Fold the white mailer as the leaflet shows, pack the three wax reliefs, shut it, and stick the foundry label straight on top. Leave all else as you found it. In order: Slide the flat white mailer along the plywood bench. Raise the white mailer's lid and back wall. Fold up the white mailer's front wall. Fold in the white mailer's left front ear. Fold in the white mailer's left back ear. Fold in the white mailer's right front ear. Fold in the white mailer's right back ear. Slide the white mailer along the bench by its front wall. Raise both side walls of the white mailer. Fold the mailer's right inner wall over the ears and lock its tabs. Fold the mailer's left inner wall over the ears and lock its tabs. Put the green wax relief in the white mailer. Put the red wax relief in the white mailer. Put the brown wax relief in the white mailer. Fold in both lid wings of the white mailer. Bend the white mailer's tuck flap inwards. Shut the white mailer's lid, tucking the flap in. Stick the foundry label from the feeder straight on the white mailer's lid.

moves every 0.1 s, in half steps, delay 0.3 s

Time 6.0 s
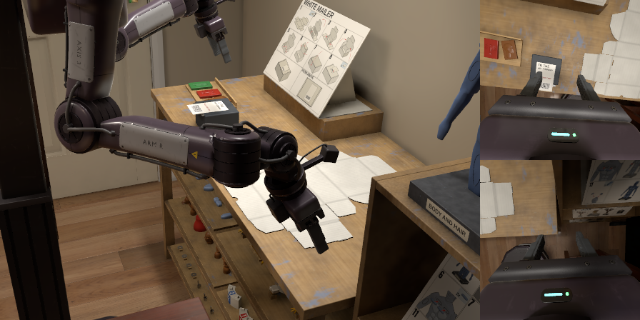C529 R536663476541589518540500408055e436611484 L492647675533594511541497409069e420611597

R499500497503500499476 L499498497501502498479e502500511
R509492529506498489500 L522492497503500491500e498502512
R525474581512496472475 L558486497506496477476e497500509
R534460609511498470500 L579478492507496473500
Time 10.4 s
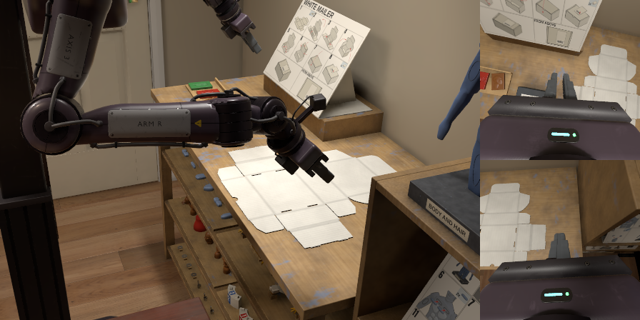C529 R546651507562573527541499409000e426605468 L515641673555581520543493410011e403565671

Re541458432
Re545454437
Re550450443
Re552448448
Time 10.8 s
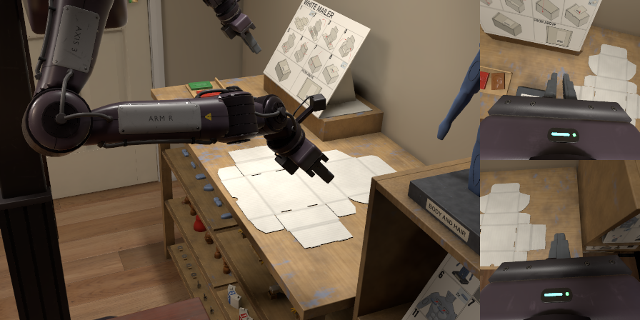C529 R546651507563573527541499409000e433597451 L515641673555581520543493410011e403565671

Re555448453
R498498499e556448460
Re558446467
Re560446474
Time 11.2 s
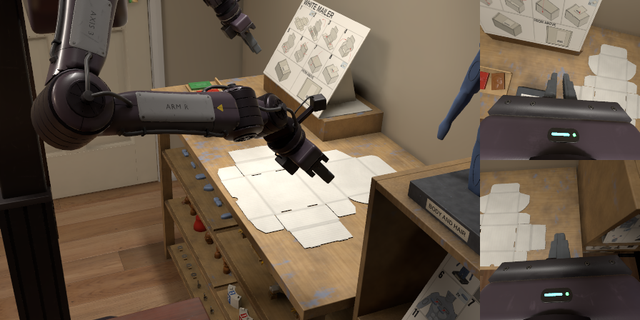C529 R546651507562573527541499409000e443586438 L515641673555581520543493410011e403565671

Re558448480
Re554452485
R497498501e551458493
Re546464497
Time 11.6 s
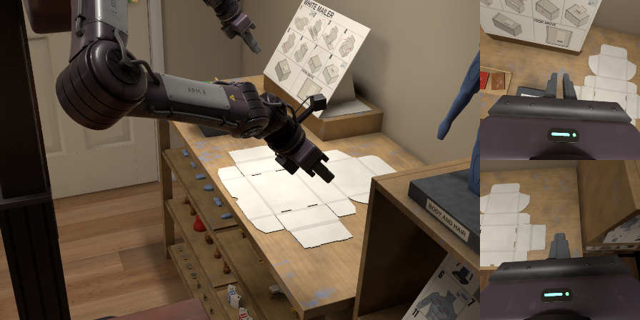C529 R546651507562573527541499409000e456574431 L515641673555581520543493410011e403565671

Re539468499
Re534472501
Re528478504
Re524484504
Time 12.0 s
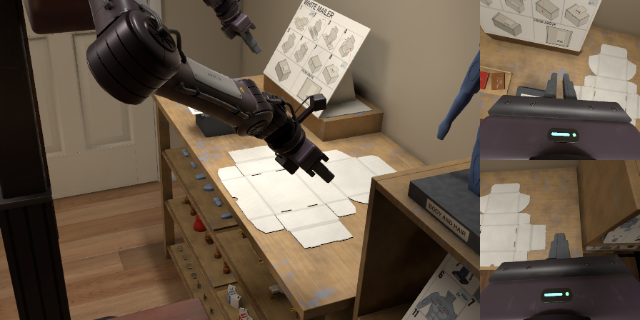C529 R546651507562573527541499409000e467563429 L515641673555581520543493410011e403565671

Re522484504
Re520488505
Re514490503 L498498499500500500489
R505486521498500506500 L512490491
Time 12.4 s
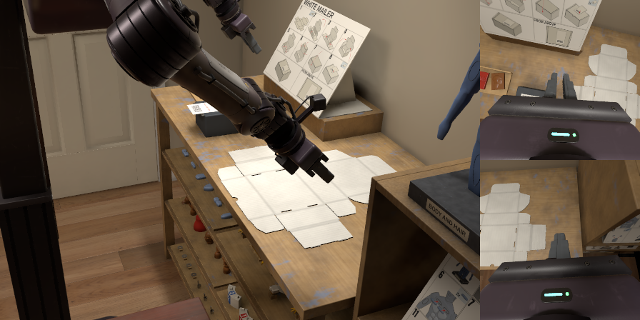C529 R546651507562573527541499409000e473558429 L515641672555581520543493410011e403565671

R520466552495500515500e525526519 L532478482499502502500
R530452570492500523500e541546535 L543470473499502504500
R532448571489502526500e558554552 L539470467496500511500
R530448566488502528500e576552573 L533466461493502519500
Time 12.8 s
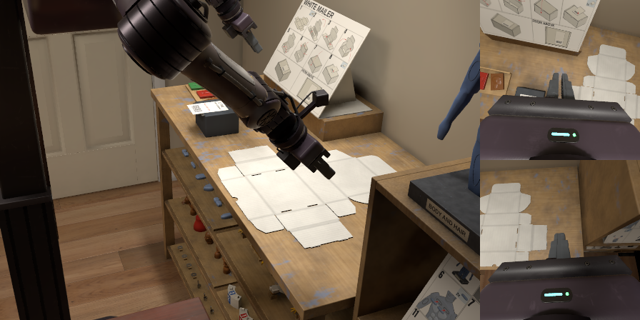C529 R547649510560575526541499409000e477556430 L517639671555581520543493410000e404565671

R530446566487502530500e590548595 L526462456494504523500
R532442571487504531500e599542624 L524458449492504529500
R528440576486504533500e601514640 L524454445491504533500e618476467
R521448567489502530500e593460615 L517460451492506529500e604460471
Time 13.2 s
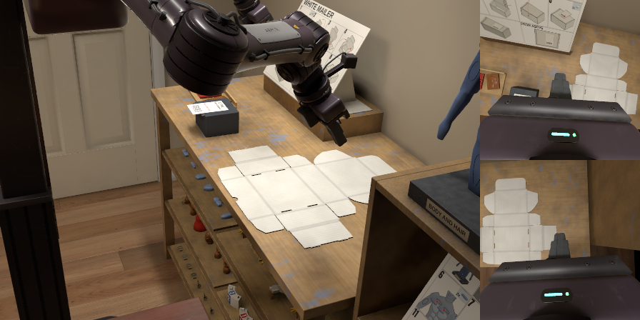C529 R555638525545587519540500408000e488565440 L526633664547587516542494409000e417568669

R516460552492500523500e577418582 L511468462494504523500e580446477
R513462541491502518500e560410570 L506472464493502521500e570430482
R513460536492502516500e547414576 L506470466493502519500e566416481
R516458544491502520500e541408595 L508468465494504523500e575406463
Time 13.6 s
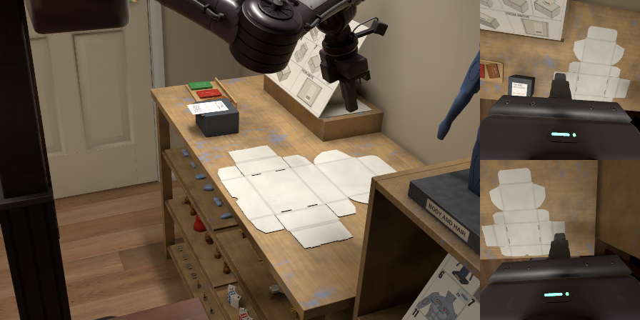C529 R561627540525596511539501408000e508566465 L531625653528596509539497408000e438564663

R522454557491502525500e531400628 L515462457493504527500e589400440
R527450561489502526500e515404651 L520460456492504529500e589402417
R520460541492502516500e501436617 L514468473495502520500e561436430
R505478515 Le527478465
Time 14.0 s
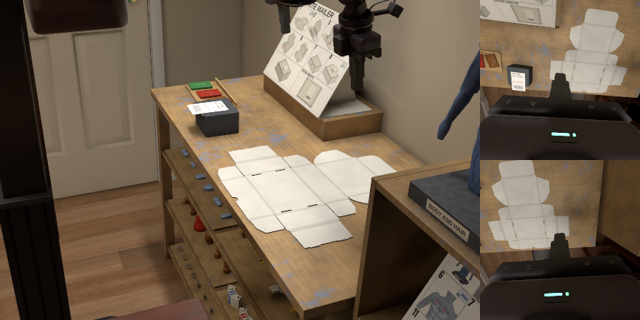C529 R564619550510599504537500407000e519546481 L533618645511599503537499407000e452547659

hold
hold
hold
R498502499
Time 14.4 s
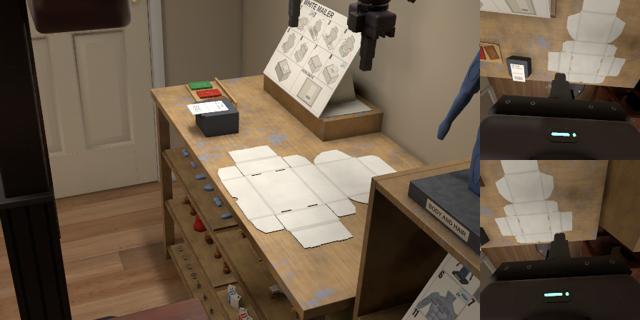C529 R569613557500600500536500407000e521532502 L537613641500600500536500407000e463532648

L499502497
L496502499
hold
hold
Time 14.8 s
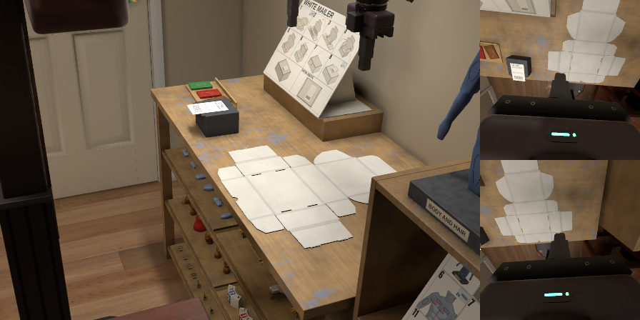C529 R568613557500600500536500407000e521532502 L536613640500600500536500407000e463532648

hold
hold
R496500499 L496500499
R496504499 L497504497
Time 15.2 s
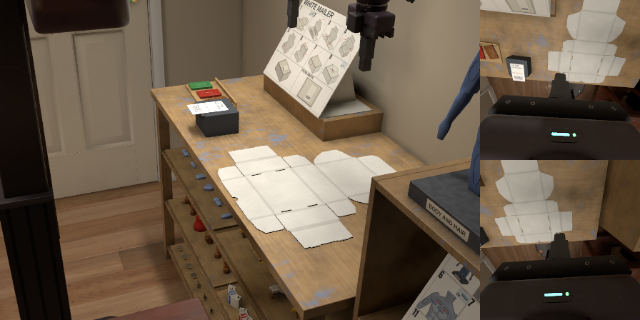C529 R569613557500600500536500407000e521532502 L536613640500600500536500407000e463533648

R496512499e499516515 L496512499e508516490
R496520499e499524515 L496520499e507526492
R496526499e500530513 L494526498e505530491
R496532499e500536513 L496532499e505536491
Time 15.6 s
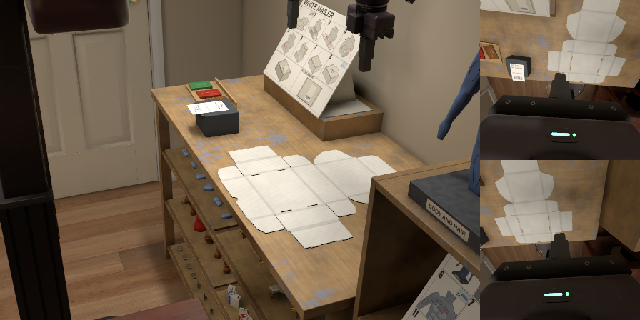C529 R568614557500600500536500407000e521532502 L536614640500600500536500407000e463533648

R494540498e500544513 L496538499e508546490
R496544499e500546513 L496544499e508546490
R497548497e500550513 L496550499e508548490
R497546497e500548513 L496546499e508548490
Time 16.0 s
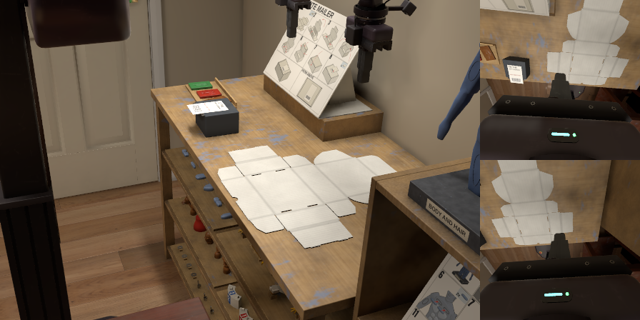C529 R568621557500600500536500407000e521539502 L536621640500600500536500407000e463539648

R496540499e500544513 L496540499e508544490
R496536499e500542513 L494536498e508540490
R496530499e500536513 L494532498e505536491
R496536499e500540513 L496536499e508542490
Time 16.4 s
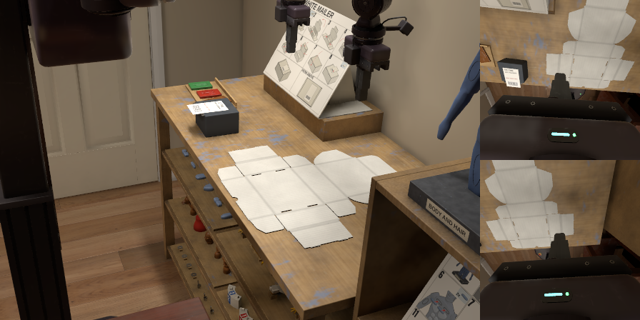C529 R569631557500600500536500407000e521548502 L536632640500600500536500407000e463549648

R496536499e500540513 L496534499e508540490
R496530499e500536513 L496530499e505534491
R496536499e500540513 L496538499e505540491
R494544498e500546513 L496544499e508548490
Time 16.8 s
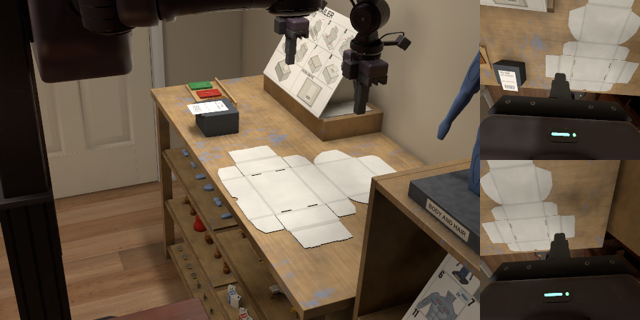C529 R568640557500600500536500407000e521557502 L536640640500600500536500407000e463557648

R496538499e500542513 L496538499e508544490
R497534497e500540513 L496534499e505538491
R497538497e500544513 L496538499e505542491
R496542499e500548513 L496542499e508548490
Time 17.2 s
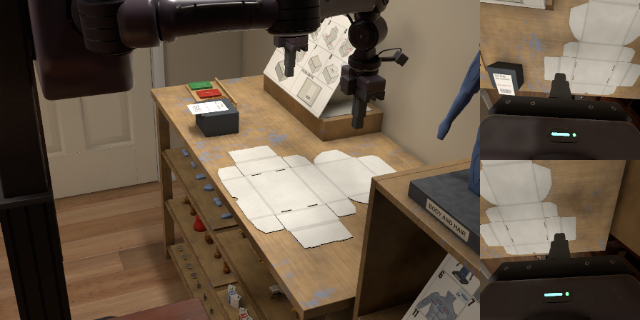C529 R568648557500600500536500407000e521565502 L536649640500600500536500407000e463566648

R496536499e500542513 L496536499e508544490
R496532499e498536512 L496532499e507536492
R496536499e498540512 L496536499e507540492
R496542499e500546513 L496542499e505546491
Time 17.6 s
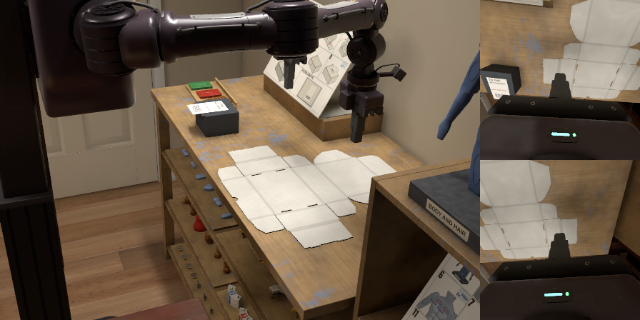C529 R568657557500600500536500407000e521574502 L536658640500600500536500407000e463575648

R496544499e500548513 L498542499e507548492
R496538499e500544511 L498538499e507544492
R497528497e499534510 L496530499e507534492
R497534497e499538510 L494534498e507538492
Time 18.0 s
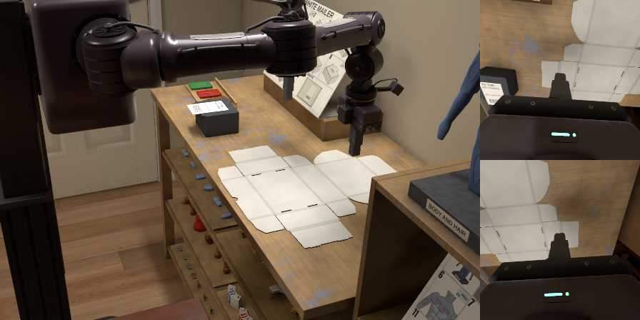C529 R568666557500600500536500407000e521583502 L536666640500600500536500407000e463583648

R496536499e500542513 L496536499e505540493
R496540499e500544513 L496540499e505542491
R498542499e500546513 L498542499e505546491
R496542499e500546511 L498542499e505548491
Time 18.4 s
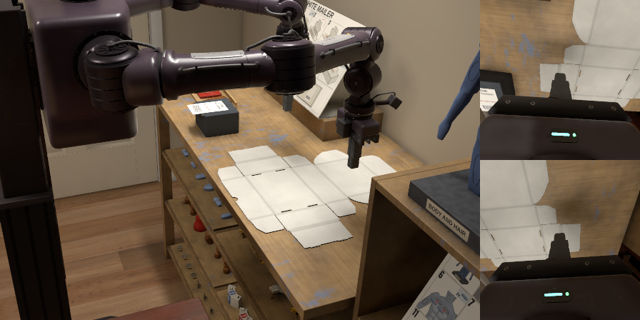C529 R568674557500600500536500407000e521591502 L536674640500600500536500407000e464591648

R496540499e499546510 L496540499e507548492
R496542499e500548511 L496542499e505548493
R497542497e500546511 L496542499e505546493
R497540497e500544511 L496538499e505544493
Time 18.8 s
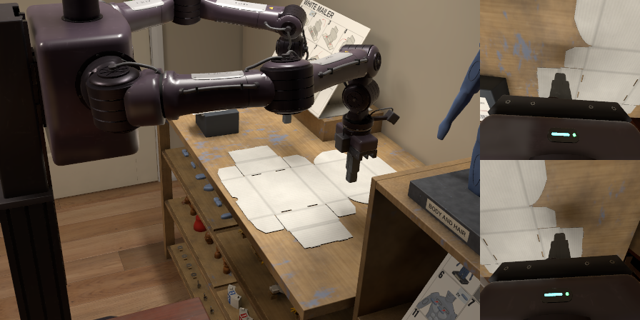C529 R568683557500600500536500407000e521600502 L536684640500600500536500407000e464601648

R498534499e499540510 L496534499e507540492
R496528499e499538510 L496528499e505536491
R496518499e499530510 L496520499e507528492
R496512499 L496512499e508516490
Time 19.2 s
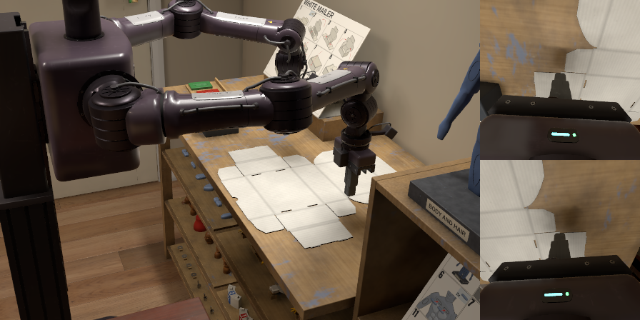C529 R568692557500600500536500407000e521610502 L536693640500600500536500407000e464610648

Le507510492
hold
L497500501
hold
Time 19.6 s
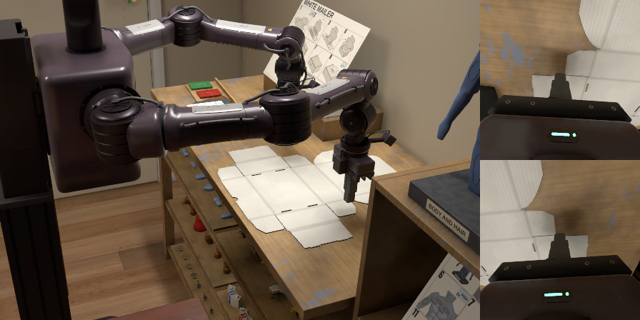C529 R568696557500600500536500407000e521616502 L536697640500600500536500407000e463616648

hold
R497542497e500510513 L497540497e507508492
R496580494e499516515 L496576494e513516488
R496566494e499514515 L495564496e512516485
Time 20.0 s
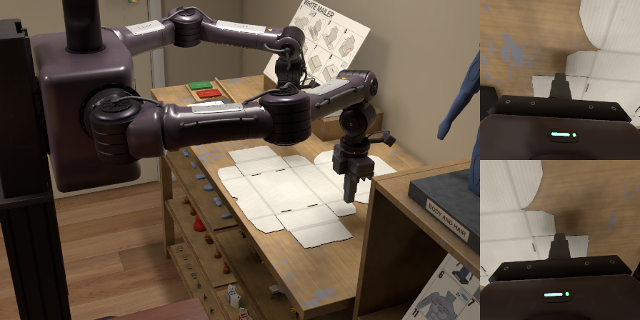C529 R568696557500600500536500407000e521616502 L536697640500600500536500407000e464616648

R492528497502500501500e499504508 L495528496e506504496
R480506495e500494494 L481506493e496492505
R467500491e500492481 L466500488e484488520
R456500487 L457500485
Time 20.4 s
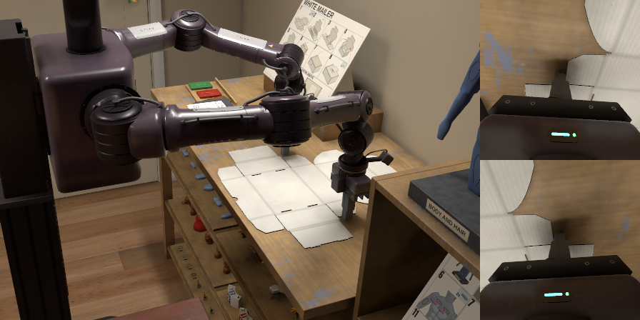C529 R568709557500600500536500407000e521618503 L536709640500600500536500407000e465618647

R452498485 L451500483
R450498485500498500500 L448500480
R450500485 L450500480498500499500
R454500486 L455500484
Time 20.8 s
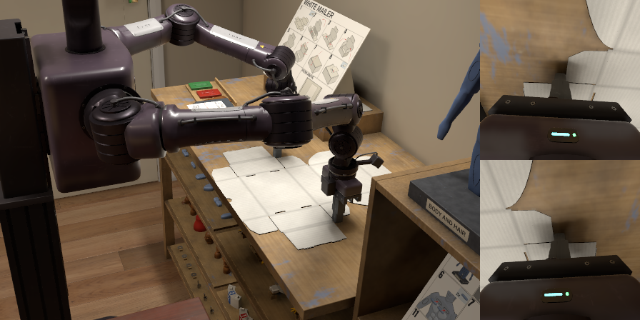C529 R561709554500600500536500407000e521616498 L529709637500600500536500407000e461616651

R466498488 L463498489
R489488488e498484495 L483488500e497486501
R510474484e497468503 L502474511e505468491
R504460489e496468501 L518460510
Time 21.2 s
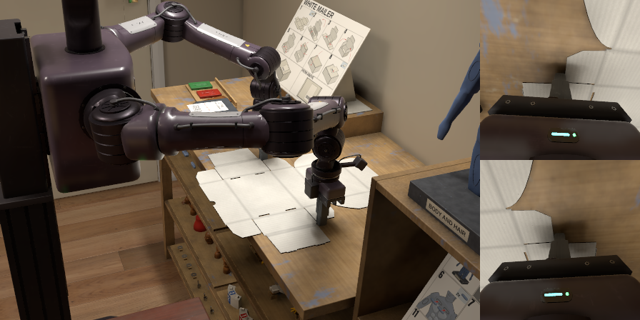C529 R551709551500600500537500407000e521616489 L519709633501600500536500407000e454616658

R482454502500500500540 L528456506500500500513
R446458538504494495540 L550470503498504495500
R413468571506486489540 L571492502497508490527
R399480589510476484540 L582504503496508488500
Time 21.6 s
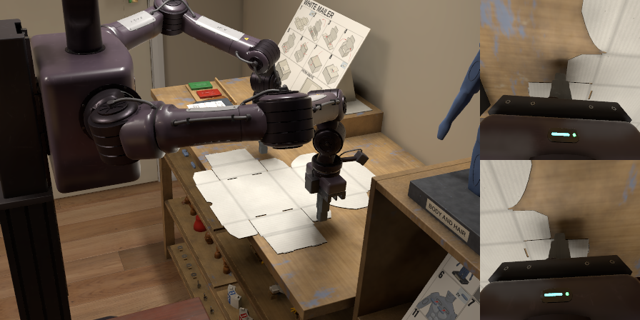C529 R551703549500600500537500407000e520610487 L521703635501600499536499407000e453611658

R396492591514468479540e503492535 L583504504496508488540
R399504583517466476540e502496543 L582502503496508488500
R405514577517466474540e503508552 L576502501496506488500
R421538563514470477540e505524553 L546500501499504491500
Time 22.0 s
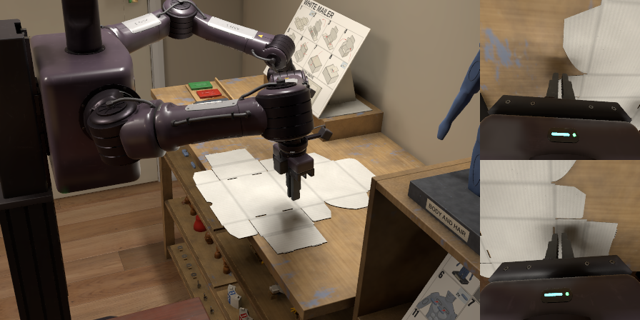C529 R533697565509599507549502413013e519607489 L536701636507600496531494405013e460611652

R440556549512476485540e504534548 L515498501
R467552527507486492540
R489536507503496497527
R499516497
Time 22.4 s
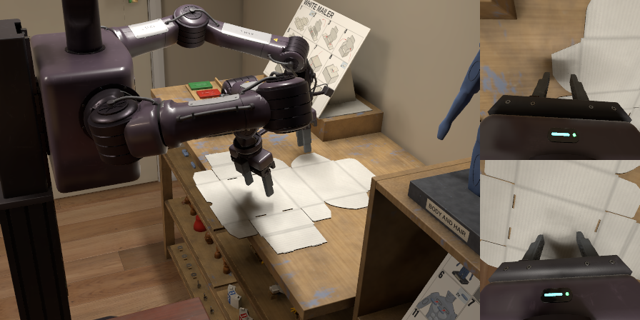C529 R514703580523595522569500427071e520608500 L550702637513599494527491404040e467614642

hold
hold
hold
hold
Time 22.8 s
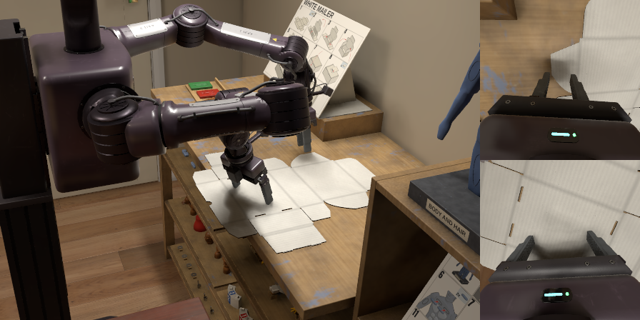C529 R511708583525593526571500430105e520613504 L550701636514599494527491404040e467614642

hold
hold
L498496499
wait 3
L499522504496500511500
